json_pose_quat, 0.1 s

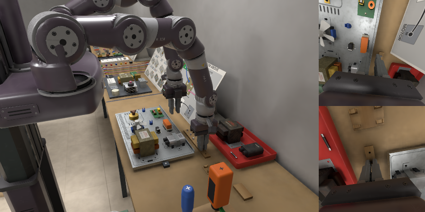R 503 -73 4, -1 0 -100, -100 0 1, 8. L 452 105 92, 0 0 -100, 100 -1 0, 19. Base. Camera 119 -731 568, 27 85 -45, 95 -31 -3
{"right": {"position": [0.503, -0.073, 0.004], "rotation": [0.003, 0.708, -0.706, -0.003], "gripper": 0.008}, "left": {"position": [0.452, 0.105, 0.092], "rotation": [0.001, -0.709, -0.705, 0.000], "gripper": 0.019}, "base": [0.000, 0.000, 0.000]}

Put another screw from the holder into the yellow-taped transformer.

{"right": {"position": [0.503, -0.073, 0.009], "rotation": [0.002, 0.708, -0.706, -0.002], "gripper": 0.007}, "left": {"position": [0.456, 0.103, 0.090]}}
